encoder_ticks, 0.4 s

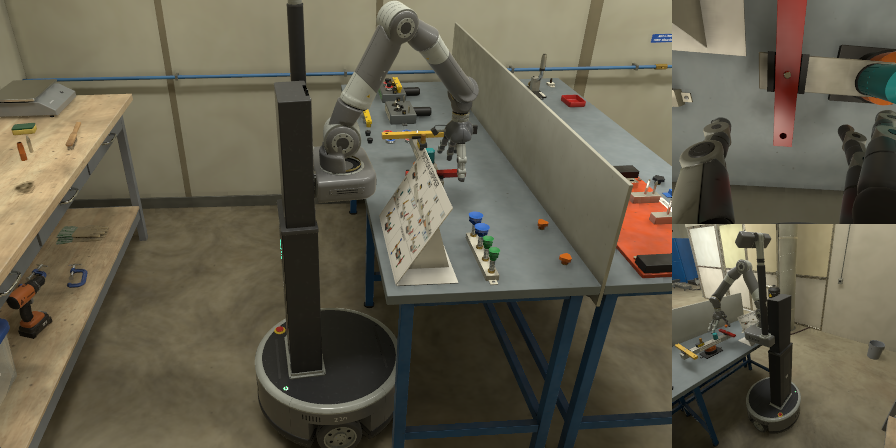R joints 7 20 24 120 -25 50 -74, 498 112 153, 0 0 -100, 7 100 0, 150, tips 0 -86 179, 30 119 162, 0 87 179, -30 117 163. Torso joints 808. Base. Camera -217 -1758 1078, 12 85 -51, 99 -15 -1
2124,2279,2321,3409,1760,2612,1208,150,0,-86,179,30,119,162,0,87,179,-30,117,163,808,0,0,2048

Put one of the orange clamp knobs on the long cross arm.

2128,2286,2318,3399,1757,2616,1201,149,0,-84,176,30,124,157,0,83,178,-30,124,157,808,0,0,2048
